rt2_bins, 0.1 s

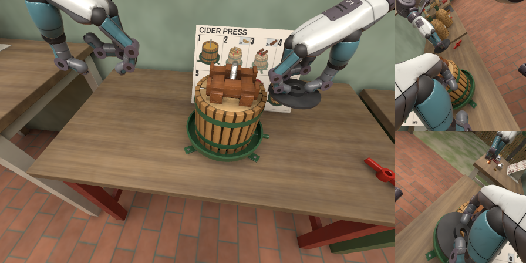R 542 -231 280, -1 1 -100, 3 100 1, 16, tips 25 32 133, 27 83 136, 9 55 79. L 549 145 334, 0 1 -100, 10 100 1, 30, tips 24 -23 134, 24 -93 136, 9 -55 93. Base. Camera 255 -5 504, 64 -4 -76, -7 -100 0

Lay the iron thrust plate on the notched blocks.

0 138 141 139 128 128 128 252 128 128 128 128 128 128 128 129 127 128 128 128 128 128 128 191 128 128 128 128 128 128 128 128 128 128 128 128
